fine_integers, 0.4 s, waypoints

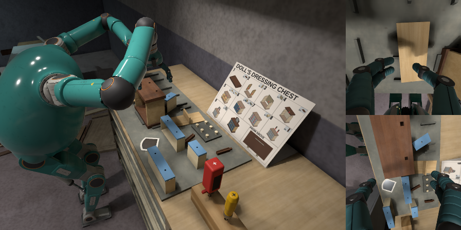R 432 -271 248, 13 9 -99, 99 -9 12, 118, tips 0 -69 145, 12 67 147, -12 67 147. L 448 33 79, 0 -1 -100, -3 -100 1, 38, tips 0 28 144, 12 -27 145, -12 -27 145. Base. Camera 131 -1042 689, 36 71 -60, 89 -45 0
43190,-27130,24828,22954,21017,2384,11825,0,-6859,14550,1151,6654,14667,-1152,6697,14665,44835,3284,7857,31335,-445,-40,3805,0,2799,14379,1152,-2731,14526,-1151,-2700,14530,0,0,0

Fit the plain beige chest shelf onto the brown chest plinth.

43178,-27134,24836,22953,21014,2387,11832,0,-6907,14555,1152,6673,14664,-1151,6664,14657,44847,3262,6701,31343,-450,-58,2119,0,1891,14325,1151,-1801,14475,-1152,-1805,14485,11,7,1
